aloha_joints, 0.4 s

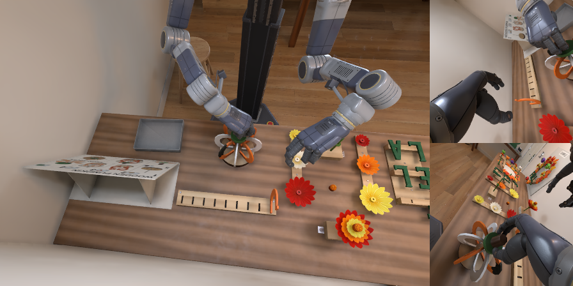R joints 6 36 -48 75 56 -76 -53, 444 67 185, 0 0 -100, -5 100 0, 33, tips 16 22 124, 24 70 125, 7 71 125, -10 40 59, -22 41 54. L joints 21 27 5 97 40 -93 -71, 534 274 305, 36 5 -93, -58 79 -18, 63, tips 15 -8 124, 24 -85 126, 6 -86 125, -10 -40 66, -21 -39 59. Torso joints 755. Base. Camera 834 150 908, -39 -18 -90, -34 94 -4
[0.373, 0.472, 0.091, 1.693, 0.702, -1.624, -1.240, 0.65, 0.015, -0.008, 0.124, 0.024, -0.085, 0.126, 0.006, -0.086, 0.125, -0.010, -0.040, 0.066, -0.021, -0.039, 0.059, 0.110, 0.633, -0.843, 1.303, 0.974, -1.334, -0.929, 0.35, 0.016, 0.022, 0.124, 0.024, 0.070, 0.125, 0.007, 0.071, 0.125, -0.010, 0.040, 0.059, -0.022, 0.041, 0.054, 0.755, 0.000, 0.000, 0.000]

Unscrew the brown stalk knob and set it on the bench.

[0.372, 0.473, 0.090, 1.690, 0.701, -1.621, -1.240, 0.65, 0.015, -0.008, 0.124, 0.024, -0.086, 0.126, 0.006, -0.085, 0.125, -0.010, -0.040, 0.066, -0.021, -0.039, 0.059, 0.056, 0.380, -0.824, 1.599, 0.251, -1.213, 0.057, 0.36, 0.015, 0.022, 0.124, 0.024, 0.071, 0.125, 0.007, 0.071, 0.125, -0.010, 0.040, 0.064, -0.021, 0.039, 0.059, 0.755, 0.000, 0.000, 0.000]
